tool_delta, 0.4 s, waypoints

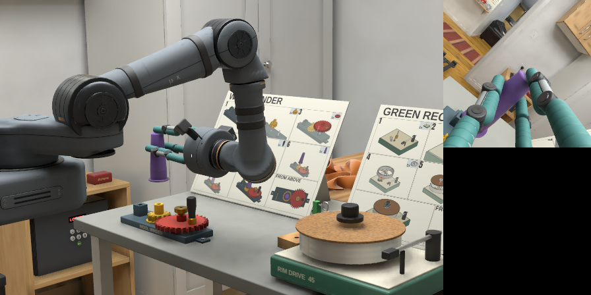R -146 282 1622, -69 -2 73, 2 -100 0, 37. Base. Camera 482, 0 18 98, 100 2 0

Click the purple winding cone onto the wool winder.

R501458500500499499491 B500500500
